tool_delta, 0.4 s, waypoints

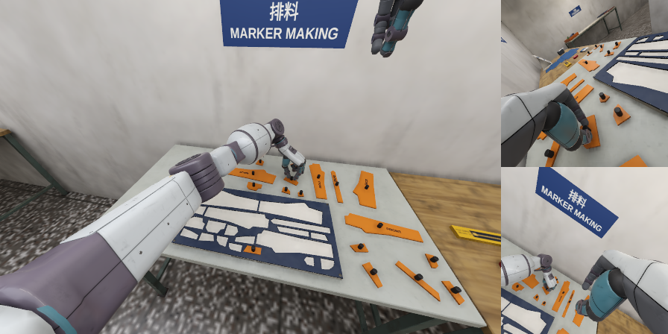R 263 24 415, 0 100 0, 20 0 98, 13, tips 21 34 153, 23 82 155, 8 54 93. L 209 574 634, 7 100 -3, -89 8 44, 1, tips 21 -41 153, 24 -71 155, 9 -54 91. Base. Camera 604, 0 63 78, 100 0 0

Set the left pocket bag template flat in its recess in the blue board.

R500500500500500500501t500500500i500498499m500500501 L501499496500501501499t501493498i502508498m500501495 B499499500
